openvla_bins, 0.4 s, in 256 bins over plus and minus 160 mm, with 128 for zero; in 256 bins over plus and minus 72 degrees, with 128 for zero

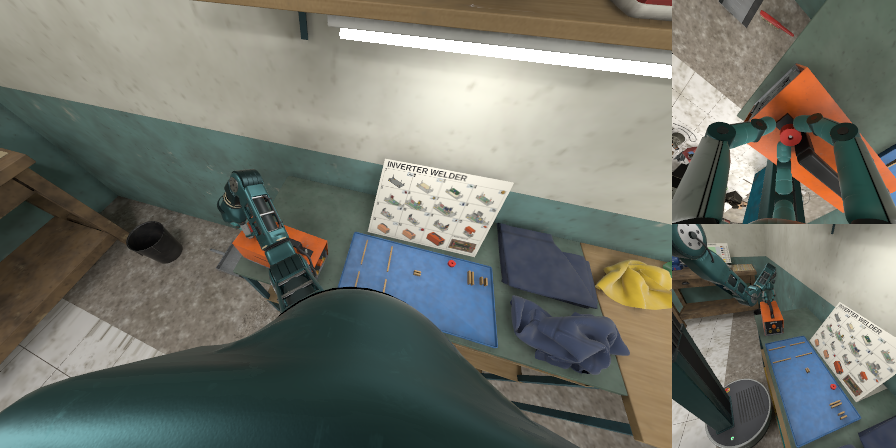R -297 14 767, 0 54 84, 100 8 -5, 27, tips 0 -20 151, 19 11 152, -20 12 152. Base. Camera 804, 0 -54 -84

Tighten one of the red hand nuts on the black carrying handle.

130 124 130 128 155 170 11 128 131 127 125 126 127 131 126 127 128 128 128
